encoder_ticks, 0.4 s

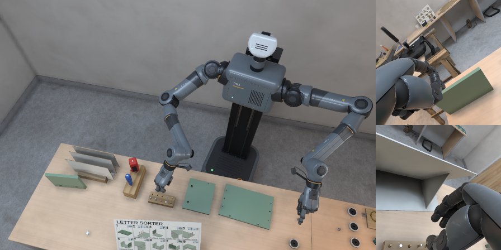R joints 45 47 -48 92 31 -74 64, 686 -221 254, 0 -1 -100, 97 -26 0, 22, tips 17 27 124, 25 65 125, 6 65 125, -13 40 67. L joints 20 107 -39 123 46 -41 75, 560 420 342, 14 4 -99, -96 -26 -14, 0, tips 36 -77 95, 30 -110 121, 6 -40 65, -13 -38 59. Torso joints 756. Base. Camera 1145 111 1638, -51 -23 -83, -41 91 0
2560,2582,1504,3095,2398,1202,2772,22,17,27,124,25,65,125,6,65,125,-13,40,67,2281,3262,1608,3446,2574,1578,2902,0,36,-77,95,30,-110,121,6,-40,65,-13,-38,59,756,0,0,2048

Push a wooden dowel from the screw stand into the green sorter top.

2529,2506,1433,2974,2334,1342,2784,8,18,34,122,25,61,124,6,62,124,-13,40,66,2281,3263,1608,3446,2575,1578,2902,0,36,-77,95,30,-110,121,6,-40,65,-13,-38,59,755,0,0,2048
